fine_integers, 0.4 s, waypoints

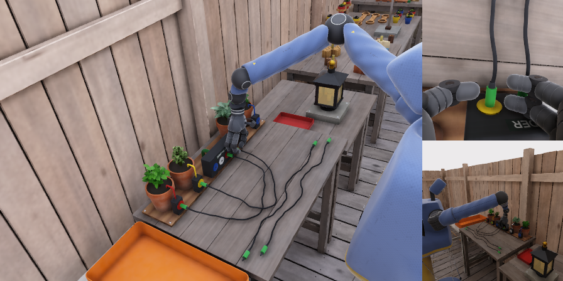R 816 -67 906, -8 18 -98, -25 95 19, 33, tips 0 -28 158, 15 27 160, -15 27 160. Base. Camera -112 859 1913, 63 -52 -58, -70 -71 -12
81575,-6666,90621,4038,-30481,-2869,3283,0,-2832,15849,1517,2718,15978,-1517,2686,15985,0,0,0

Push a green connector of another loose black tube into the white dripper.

80166,-7382,93121,3988,-30505,-2942,3237,0,-2894,15906,1517,2740,15997,-1517,2650,15972,38,3,5
